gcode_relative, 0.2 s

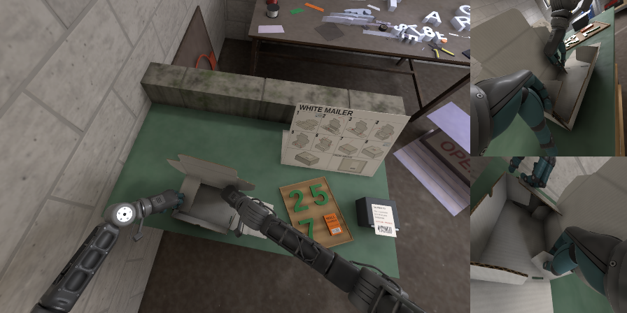R 408 -1 903, 19 -5 -98, 72 69 11, 0, tips 15 40 124, 17 52 126, 7 45 63, -10 43 55. L 393 207 939, 9 -18 -98, -45 87 -20, 51, tips -1 26 114, 20 -37 102, 5 -45 103, -10 -40 66. Base. Head -5 66. Camera 222 -5 1739, 41 -4 -91, -9 -100 0

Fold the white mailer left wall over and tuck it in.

T2 G91 G1 X2.6 Y1.3 Z-0.3 A-2.1 B-0.9 C-7.8 S54.8
T2 M100 (index) -0.3 -1.9 0.0
T2 M100 (middle) 0.3 -1.9 0.4
